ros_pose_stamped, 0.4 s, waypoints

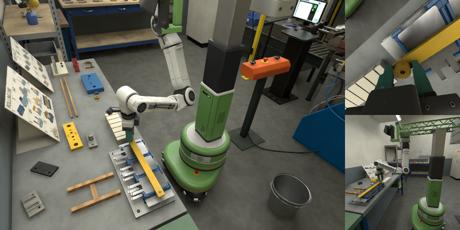R 623 235 94, 0 -1 -100, 47 88 -1, 37. Base. Camera 868 1013 841, -41 -68 -61, -87 48 5
pose: {position: {x: 0.6233, y: 0.2355, z: 0.0944}, orientation: {x: 0.245, y: 0.970, z: -0.006, w: 0.002}}
gripper: {position: 0.0374}
base: {forward: 0.0000, left: 0.0000, turn_left: 0.000}

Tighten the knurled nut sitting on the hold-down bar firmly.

pose: {position: {x: 0.6232, y: 0.2356, z: 0.0946}, orientation: {x: 0.143, y: 0.990, z: -0.002, w: 0.002}}
gripper: {position: 0.0023}
